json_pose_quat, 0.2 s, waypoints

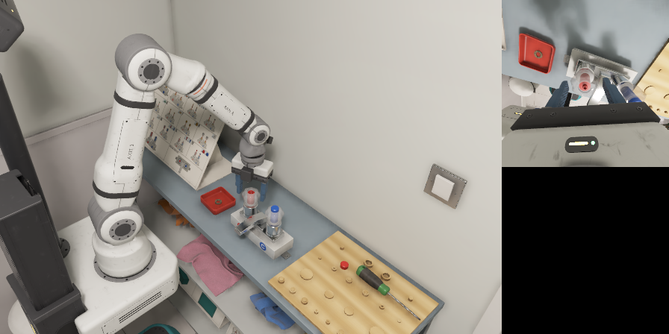R 444 -85 990, -1 0 -100, 38 -93 -1, 66. Base. Camera -249 -807 1873, 54 57 -62, 74 -68 2
{"arm": {"position": [0.444, -0.085, 0.990], "rotation": [0.002, -0.981, -0.192, 0.005], "gripper": 0.066}, "base": [0.000, 0.000, 0.000]}

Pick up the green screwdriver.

{"arm": {"position": [0.448, -0.101, 1.018], "rotation": [0.002, -0.976, -0.217, 0.005], "gripper": 0.048}}
